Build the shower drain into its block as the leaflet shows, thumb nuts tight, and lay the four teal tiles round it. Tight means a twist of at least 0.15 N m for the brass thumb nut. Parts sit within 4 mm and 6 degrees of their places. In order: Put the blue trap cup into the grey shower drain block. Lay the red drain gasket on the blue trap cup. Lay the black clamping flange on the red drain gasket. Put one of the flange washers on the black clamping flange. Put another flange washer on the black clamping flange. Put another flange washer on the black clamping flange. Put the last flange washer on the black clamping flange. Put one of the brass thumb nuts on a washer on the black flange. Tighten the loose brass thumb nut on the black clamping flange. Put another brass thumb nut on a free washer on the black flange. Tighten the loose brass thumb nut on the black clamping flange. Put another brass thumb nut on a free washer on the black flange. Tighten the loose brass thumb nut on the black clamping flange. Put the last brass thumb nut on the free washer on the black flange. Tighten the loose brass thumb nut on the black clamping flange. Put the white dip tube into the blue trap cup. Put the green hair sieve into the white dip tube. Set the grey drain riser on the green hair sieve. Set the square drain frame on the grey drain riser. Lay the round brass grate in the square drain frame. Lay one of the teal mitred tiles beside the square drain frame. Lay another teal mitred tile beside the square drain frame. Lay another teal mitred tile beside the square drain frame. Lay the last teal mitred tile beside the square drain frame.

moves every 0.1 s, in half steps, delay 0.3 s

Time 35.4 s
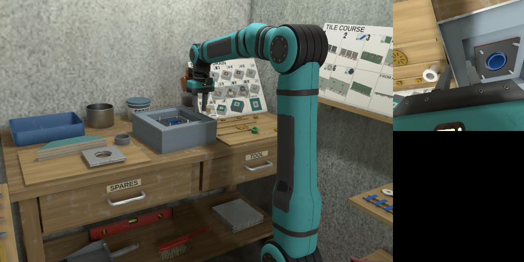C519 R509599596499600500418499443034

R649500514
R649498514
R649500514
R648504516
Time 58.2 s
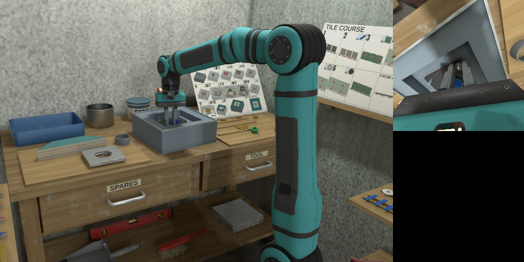C519 R478609572500600500405500469018

hold
R503494499
R503478499
R506458502
R525446521500504500500
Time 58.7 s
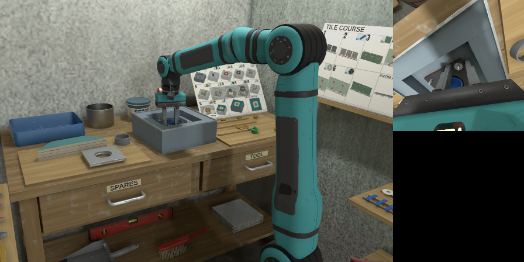C519 R478609572500600501405500469032

R551448544500508500500
R581462568500514500500
R599478585500516500500
R612488595500518500500
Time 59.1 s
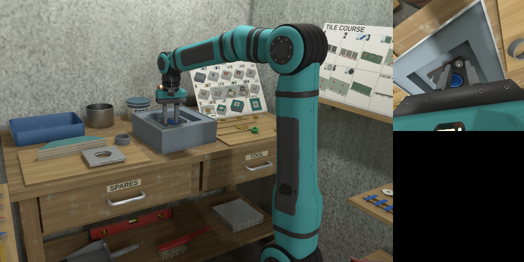C519 R479603573500600501405500469032

R616494599500518500500
R618496601500518500500
R618496599500518500500
R619496600500518498500
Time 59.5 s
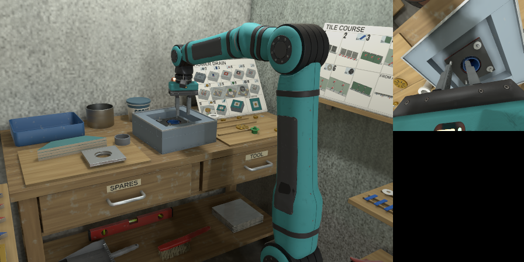C519 R494600586500600500403500478032

R619498601500518498500
R619498602502518498500
R619498600502518498500
R617498599502518498500
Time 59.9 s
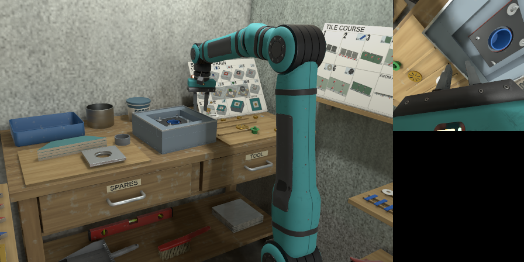C519 R511599602499600500401499487032

R617498600500518498500
R618498601500518498500
R618498602500518500500
R619498599502518500500
